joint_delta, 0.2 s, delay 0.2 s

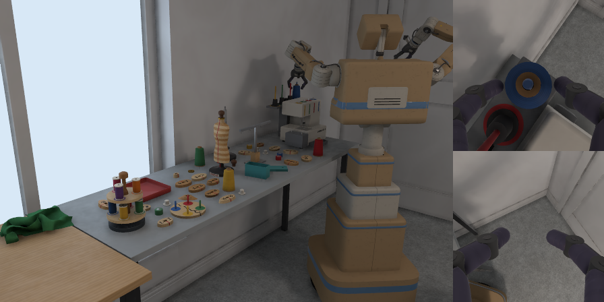R joints 150 54 -111 107 -71 12 -138, 484 -324 480, 68 18 -71, 25 -97 0, 37, tips 0 -27 146, 0 26 146. L joints 116 20 -117 60 -58 11 -143, 638 258 304, 51 -7 -85, -13 -99 0, 51, tips 0 34 145, 0 -34 146. Torso joints 483. Base. Camera -2035 889 721, 95 -6 -30, -7 -100 0

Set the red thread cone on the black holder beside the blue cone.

R500500500501500500500501t500500500i500500500 L536486499476472535488501i500500500 B500500500
